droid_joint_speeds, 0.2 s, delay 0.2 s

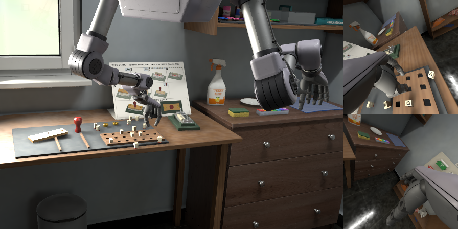R joints -19 28 129 16 -71 18, 384 -348 1072, 0 0 -100, 100 0 0, 96, tips 15 -12 123, 26 105 124, 5 106 125, -16 106 122, -40 102 103. L joints -30 5 106 14 -40 -15, 284 273 871, 0 0 -100, -98 19 0, 12, tips 15 -27 124, 22 -65 126, 5 -43 74, -11 -40 66, -27 -38 59. Torso joints 668. Base. Camera -994 -750 1413, 78 56 -29, 60 -80 6

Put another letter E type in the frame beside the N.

[0.00, 0.00, 0.00, 0.00, 0.00, 0.00, 0.00, 0.000, 0.000, 0.000, 0.000, 0.000, 0.000, 0.000, 0.000, 0.000, 0.000, 0.000, 0.000, 0.000, 0.000, 0.000, -0.53, -0.20, 0.01, -0.15, 0.52, 0.01, 0.87, 0.000, 0.000, 0.000, 0.000, 0.000, 0.000, 0.000, 0.000, 0.000, 0.000, 0.000, 0.000, 0.000, 0.000, 0.000, 0.000, 0.000, 0.000, 0.00]
